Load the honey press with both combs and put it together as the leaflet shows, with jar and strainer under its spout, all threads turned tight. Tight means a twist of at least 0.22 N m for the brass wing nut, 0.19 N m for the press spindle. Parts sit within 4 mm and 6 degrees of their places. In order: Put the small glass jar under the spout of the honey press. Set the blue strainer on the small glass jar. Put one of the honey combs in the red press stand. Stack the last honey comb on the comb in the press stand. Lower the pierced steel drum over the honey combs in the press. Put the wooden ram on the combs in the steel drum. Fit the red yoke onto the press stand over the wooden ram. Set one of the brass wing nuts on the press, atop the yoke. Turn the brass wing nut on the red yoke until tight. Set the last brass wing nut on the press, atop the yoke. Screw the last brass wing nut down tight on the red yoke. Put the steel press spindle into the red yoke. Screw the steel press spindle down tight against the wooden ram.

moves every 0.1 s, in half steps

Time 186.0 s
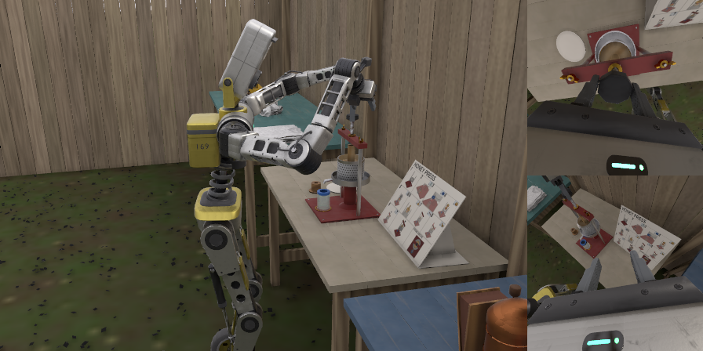C520 R578596668537566565587500450052e523617605 L590637796500600501469501405055e523601817

L500502500498602499500
L500502500498602499500
L499502502500602500500
L499502502500602500500
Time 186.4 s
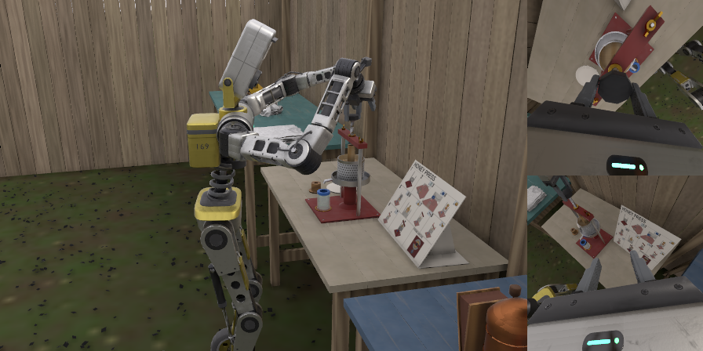C520 R578596668537566565587500450052e523617605 L590637796501600500411501454055e523602818

L500502503500604500500
L502502501500604500500
L502502501500602500500
L502502501501602498500e501494498
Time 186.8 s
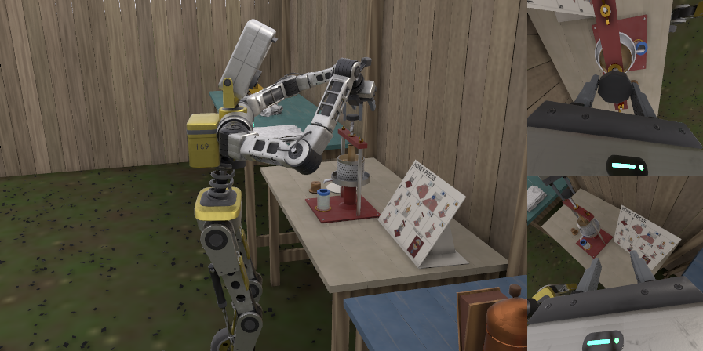C520 R578596668537566565587500450052e523617605 L590638796500600499405500530055e524603817

L502502501501604498500
L502502501501604498500
L502502501501602498500
L502502501501602498500
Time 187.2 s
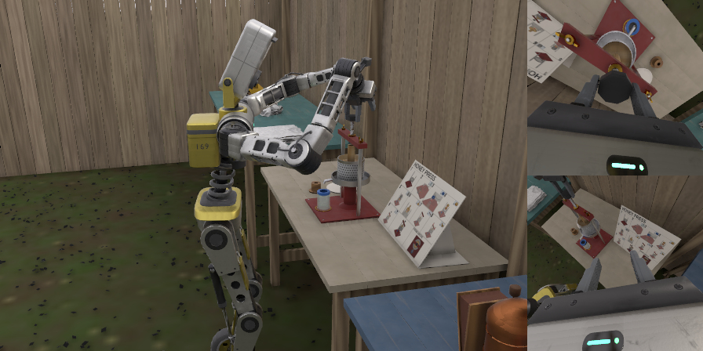C520 R578596668537566565587500450052e523617605 L590638796499600500454500589055e524603817

L502502501501604498500
L502502501501596498500
L502500501500560500500
hold
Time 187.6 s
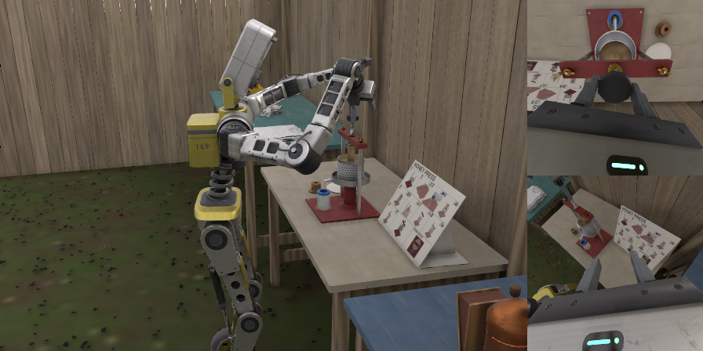C520 R578596668537566565587500450052e523617605 L590638796499600500508500600055e524603817

hold
hold
L502500501498500499511
hold
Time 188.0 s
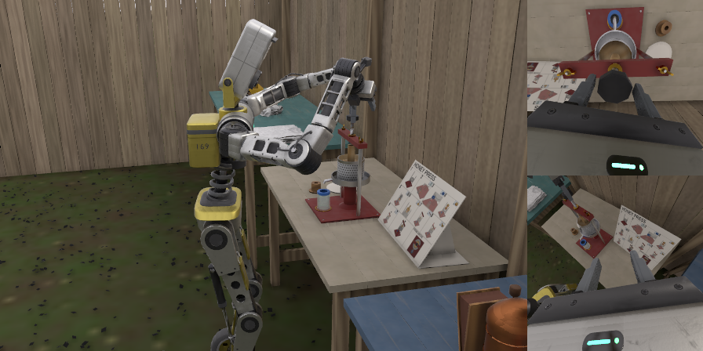C520 R578596668537566565587500450052e523617605 L590638796499600499508501600066e524604817

hold
hold
L498500499500474500500
L500500500502430501500
